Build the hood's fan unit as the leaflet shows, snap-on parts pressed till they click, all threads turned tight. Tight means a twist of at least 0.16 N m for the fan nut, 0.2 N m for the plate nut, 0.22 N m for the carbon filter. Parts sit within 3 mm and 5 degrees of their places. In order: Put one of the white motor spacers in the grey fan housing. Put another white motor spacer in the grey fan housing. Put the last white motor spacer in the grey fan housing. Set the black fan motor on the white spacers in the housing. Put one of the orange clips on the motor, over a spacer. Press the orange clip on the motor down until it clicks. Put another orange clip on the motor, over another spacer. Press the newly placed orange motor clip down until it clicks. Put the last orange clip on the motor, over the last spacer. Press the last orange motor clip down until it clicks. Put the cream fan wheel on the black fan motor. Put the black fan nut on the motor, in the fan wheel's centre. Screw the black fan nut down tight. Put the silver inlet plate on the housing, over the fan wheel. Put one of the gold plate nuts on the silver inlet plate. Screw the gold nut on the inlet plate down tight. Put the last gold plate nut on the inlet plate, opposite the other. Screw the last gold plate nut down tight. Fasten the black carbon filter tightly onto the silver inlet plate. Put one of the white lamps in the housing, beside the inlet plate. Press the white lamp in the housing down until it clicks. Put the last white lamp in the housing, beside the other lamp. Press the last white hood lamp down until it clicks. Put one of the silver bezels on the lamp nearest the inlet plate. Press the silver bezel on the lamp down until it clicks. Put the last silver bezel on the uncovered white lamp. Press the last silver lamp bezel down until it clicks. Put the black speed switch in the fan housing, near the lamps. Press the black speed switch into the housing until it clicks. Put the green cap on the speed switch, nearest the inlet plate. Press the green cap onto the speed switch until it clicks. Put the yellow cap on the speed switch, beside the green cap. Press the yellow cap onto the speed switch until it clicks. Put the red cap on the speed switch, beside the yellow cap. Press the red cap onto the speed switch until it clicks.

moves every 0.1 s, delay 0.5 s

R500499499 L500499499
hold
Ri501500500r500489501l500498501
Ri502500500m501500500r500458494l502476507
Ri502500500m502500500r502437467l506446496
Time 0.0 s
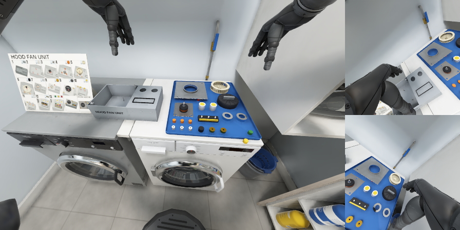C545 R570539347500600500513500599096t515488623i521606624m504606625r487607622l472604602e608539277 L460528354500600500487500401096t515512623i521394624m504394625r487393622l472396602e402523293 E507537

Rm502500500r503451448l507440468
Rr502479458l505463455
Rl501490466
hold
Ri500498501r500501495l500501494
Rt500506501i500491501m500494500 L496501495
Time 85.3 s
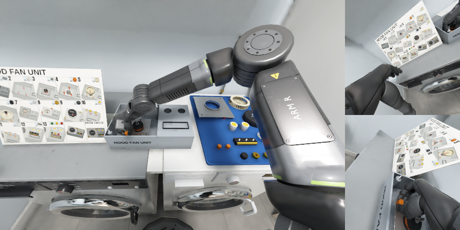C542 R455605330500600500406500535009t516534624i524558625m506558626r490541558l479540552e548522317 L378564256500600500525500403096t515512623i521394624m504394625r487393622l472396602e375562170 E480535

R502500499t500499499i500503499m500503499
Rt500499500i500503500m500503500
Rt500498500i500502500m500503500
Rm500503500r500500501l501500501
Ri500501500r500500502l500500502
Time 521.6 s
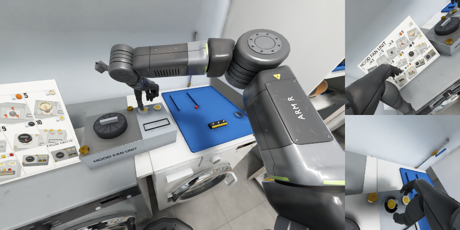C542 R478579352500600500529500596058t515511624i523583626m506584625r490540566l479539559e550523318 L378565256500600500525500403096t515512623i521394624m504394625r487393622l472396602e375562170 E480535

R562509510500498500500e557513487
R562509510
R562509511500498500500
R562509511
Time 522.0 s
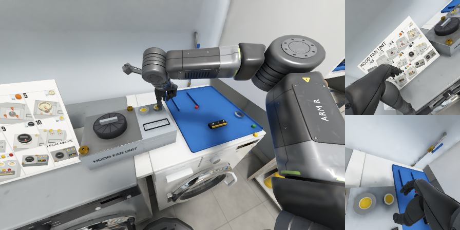C542 R499582356500600500527500596059t515510624i523583626m506584625r490540566l479539559e570525317 L378564256500600500525500403096t515512623i521394624m504394625r487393622l472396602e375562170 E480535

R562509511500498499500e548520474
R562509511e544520472
R562509511500498500500e541523470
R561509511e537522469
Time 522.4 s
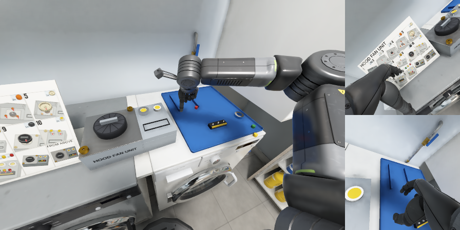C542 R523586360500600500525500597059t515510624i523583626m506584625r490540566l479539559e592532311 L378565256500600500525500403096t515512623i521394624m504394625r487393622l472396602e375562170 E480535

R561510510500499500500
R561509511500498499500
R562509511
R562509511500498500500
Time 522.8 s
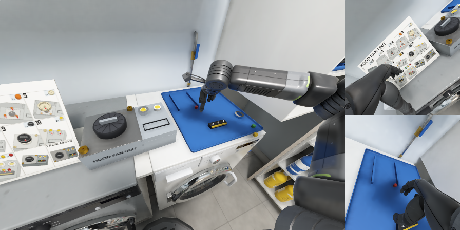C542 R547590364500600500522500597059t515510624i523583626m506584625r490540566l479539559e610540300 L378564256500600500525500403096t515512623i521394624m504394625r487393622l472396602e375562170 E480535

R562509511
R560509511501499500500
R556508510501499499500
R544507508
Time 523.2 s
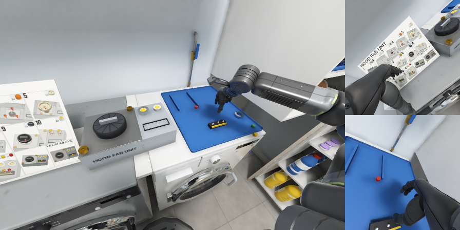C542 R570594368500600499520500598059t515510624i523583626m506584625r490540566l479539559e621549288 L378564256500600500525500403096t515512623i521394624m504394625r487393622l472396602e375562170 E480535

R533506506500499500500
R518506504
R508507502
R502506500
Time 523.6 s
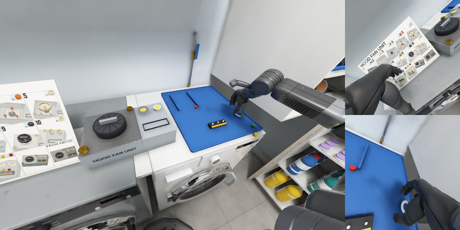C542 R596598373500600500518500598059t515510624i523583626m506584625r490540566l479539559e627556279 L378564256500600500525500403096t515512623i521394624m504394625r487393622l472396602e374562170 E480535

R500504500
hold
hold
hold
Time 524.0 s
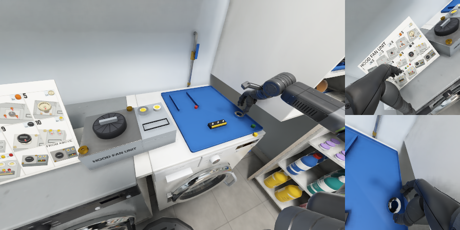C542 R602600374500600500517500599059t515510624i523583626m506584625r490540566l479539559e628558277 L378564256500600500525500403096t515512623i521394624m504394625r487393622l472396602e374562170 E480535

hold
hold
R498499500
hold
hold
